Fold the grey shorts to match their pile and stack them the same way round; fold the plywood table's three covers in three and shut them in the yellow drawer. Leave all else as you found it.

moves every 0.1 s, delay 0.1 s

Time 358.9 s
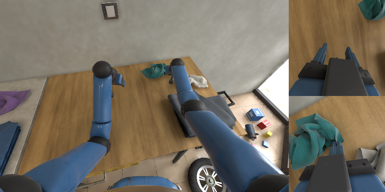C551 R546665437502581559600500497004e549614322 L460638383506587549599501486061e450640295 E500552

hold
R500500500
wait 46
R498495499 L499500499
R496490498 L497501498
R494482497 L495501496
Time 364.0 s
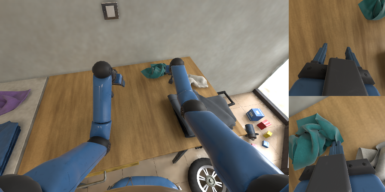C551 R546664436502581559600500496004e549614322 L460638383506587549599501486061e450641295 E500552

R492475496 L493501494501500499500
R489470494 L491501492
R487467493 L490502490501501500500
R486465492 L488503489502501500500
R486466492 L486503488502501500500
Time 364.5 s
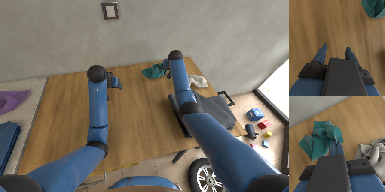C551 R540649433502581559600500496004e546616321 L455639379507586551599500485061e448643291 E500552

R486469492 L486503487501501500500
R486471491 L485504486501501500500
R485475489501499500500 L483505485502501500500
R483478486 L482504485502501500500
R481479482502499500500 L482504484502501499500
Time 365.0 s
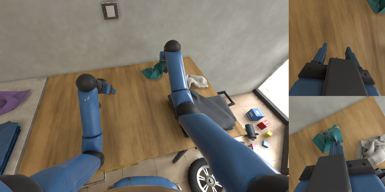C551 R531632427502580560600500497004e541617320 L445642370509584554599501483061e443648281 E500552

R479478479504498500500 L482504484502501499500
R477479476505498500500 L482504484502501500500
R475478474505498500500 L482504484
R475479472505497500500 L482505484501501500500
R474480470506497500500 L482505484502502500500
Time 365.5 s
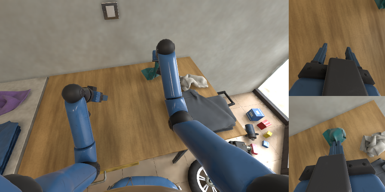C551 R519620415499575566600500501004e536622314 L436644362510582556598500482061e440651273 E500552

R474480470507497500500 L483504485
R474481470507497501500 L484503486502501500500
R475483471507496501500 L485504486
R477484473507496500500 L486503487501500499500
R479485475506497500500 L488503489501501499500
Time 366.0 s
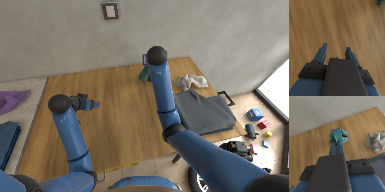C551 R505610398494565575600501507004e530630305 L427646354512580559598500479061e439653264 E500552

R480487477505498500500 L489503491501501500500
R483489480505498500500 L491502492
R487491484504498500500 L493501494501500500500
R491494489503498500500 L495501496
R494497493 L497501497
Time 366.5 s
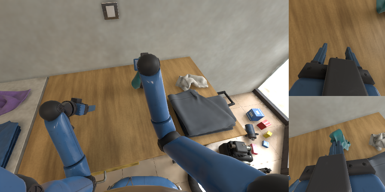C551 R496604387491558581599500512004e524634297 L422648349513579560598500478061e438654260 E500552

R497498497
hold
hold
hold
hold
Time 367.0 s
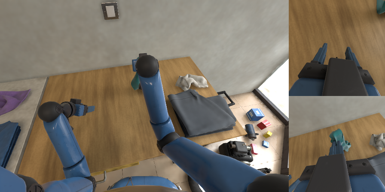C551 R495603386490558581599500512004e524634297 L421648349513579560598500478061e438654259 E500552

R500498499 L500498500
R500493499e501494499 L500493500e500493500
R500487500e501487498 L500487500e500486499
R500482500e501482498 L500482499e501481498
R500478499e500480500 L500478499e500479500
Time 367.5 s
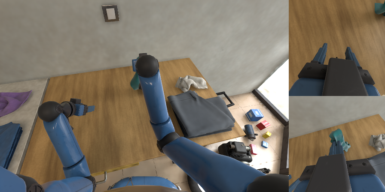C551 R495603386490558581599500512004e524635297 L421648349513579560598500478061e438655259 E500552

R500473499e499477502 L500474500e498478503
R500475500e499478502 L500475500e499479503
R500479500e500480500 L500478500e499480501
R500480500e500481500 L500480500e500480500
R501479500e500480500 L500480500e500480500
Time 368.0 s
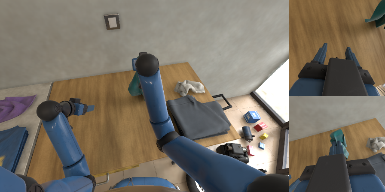C551 R495602386490558581599500512004e523633298 L421646349513579560598500478061e438654260 E500552

R501479500e500480500 L500479499e500480500
R500480500e501481499 L500480500e500480499
R500479500e500480500 L500479500e500480500
R500480499e500481499 L500481500e500480499
R500480499e500481499 L500480500e500480500
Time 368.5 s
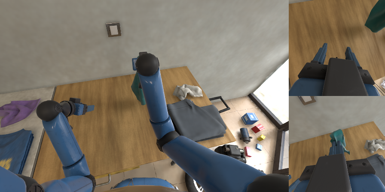C551 R495601386490558581599500512004e523634298 L421646349513579560598500478061e438655260 E500552

R500480500e500481499 L500480499e500480500
R500480500e500481499 L500480499e500480499
R500479500e500480500 L500479500e500480500
R500479500e500480499 L500480500e500480500
R500482500e501482498 L500482500e501480498
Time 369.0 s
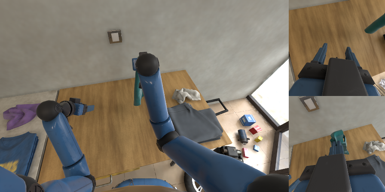C551 R495602386490558581599500512004e523634298 L421646349513579560598500478061e438655260 E500552

R500487500e502484495 L500486500e502481495
R500492499e502491496 L500492500e502488496
hold
hold
L500499500
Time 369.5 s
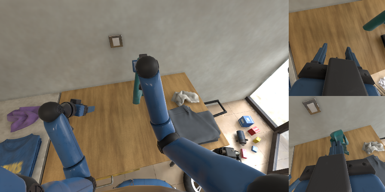C551 R495604386490558581599500512004e524634297 L421648349513579560598500478061e438654259 E500552

hold
R500499500
hold
hold
hold
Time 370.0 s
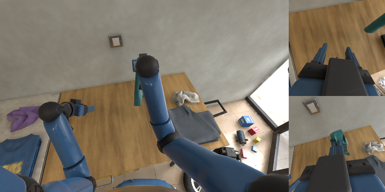C551 R495603386490558581599500512004e524634297 L421648349513579560598500478061e438654259 E500552

hold
hold
hold
hold
hold
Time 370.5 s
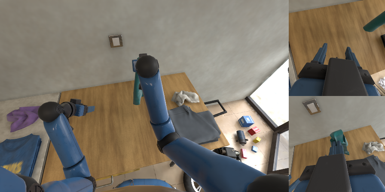C551 R495603386490558581599500512004e524634297 L421648349513579560598500478061e439654259 E500552

hold
hold
hold
hold
hold
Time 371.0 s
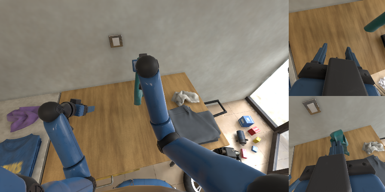C551 R495603386490558581599500512004e524634297 L421648349513579560598500478061e439654259 E500552

hold
hold
hold
hold
hold
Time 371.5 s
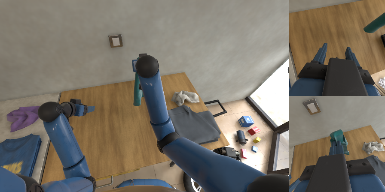C551 R495603386490558581599500512004e524634297 L421648349513579560598500478061e439654259 E500552

hold
hold
hold
hold
hold
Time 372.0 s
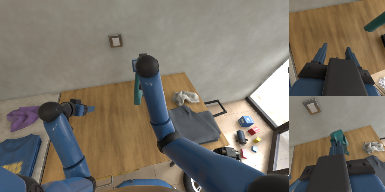C551 R495603386490558581599500512004e524634297 L421648349513579560598500478061e439654259 E500552

hold
R500500499501499500500 L500500500500501500500
R500500498501498500500 L501499500501502500500
R500500497500496500500 L502499499501503499500
R500500496500493501500 L502499498501504499500
R499501495500491501500 L503499499502505499500
R499501493500490500500 L504499499502505498500
